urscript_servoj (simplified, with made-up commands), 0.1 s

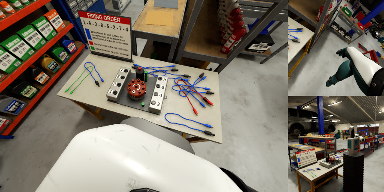R joints 20 86 86 87 -73 -4, 430 -616 390, 0 0 -100, 100 0 0, 96, tips 15 -12 123, 21 106 124, 4 106 125, -13 107 122, -28 104 102. Torso joints 429. Base. Head 23 62. Camera 51 19 693, 43 19 -88, 40 -92 -1
servoj([0.3526, 1.5049, 1.4971, 1.5253, -1.2694, -0.0782])
rq_move(0)
set_thumb([0.015, -0.012, 0.123])
set_index([0.021, 0.106, 0.124])
set_middle([0.004, 0.106, 0.125])
set_ring([-0.013, 0.107, 0.122])
set_little([-0.028, 0.104, 0.102])
set_torso([0.429])
set_base([0.000, 0.000, 0.0000])
set_head([0.4082, 1.0840])

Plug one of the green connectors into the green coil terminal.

servoj([0.2993, 1.5633, 1.4991, 1.5883, -1.2143, -0.0775])
set_torso([0.401])
